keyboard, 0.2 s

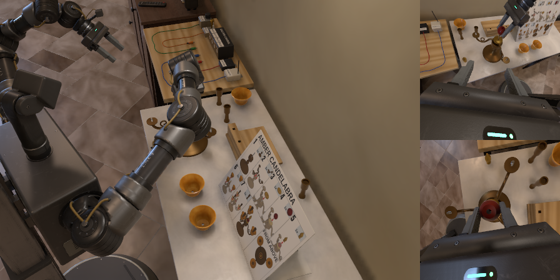R -103 980 1158, -16 90 41, 93 0 36, 42. L -360 837 1266, 73 67 -17, -23 0 -97, 70. Base. Camera 1215, -1 72 69, 100 1 0

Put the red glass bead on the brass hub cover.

R> f2 x8
